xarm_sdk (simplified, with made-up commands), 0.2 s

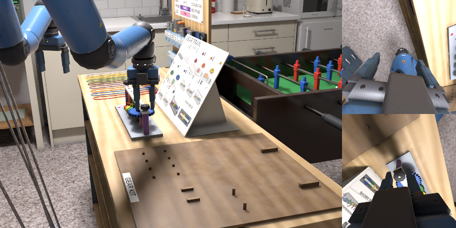R 488 119 112, 0 0 -100, -79 62 0, 36. L 349 539 174, 0 0 -100, 60 -80 0, 94. Base. Camera -138 -959 524, 53 78 -34, 82 -56 -3
right.set_servo_cartesian([488.5, 119.0, 112.4, 179.9, 0.2, -128.1])
right.set_gripper_position(330)
left.set_servo_cartesian([349.3, 538.6, 174.1, 179.7, -0.1, 37.1])
left.set_gripper_position(850)
base.move(0.0, 0.0, 0.0)

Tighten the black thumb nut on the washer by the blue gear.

right.set_servo_cartesian([488.1, 118.6, 113.1, 179.9, 0.2, -127.0])
right.set_gripper_position(381)
left.set_servo_cartesian([349.3, 538.1, 174.4, 179.8, -0.1, 37.1])
base.move(0.0, -0.2, 0.0)
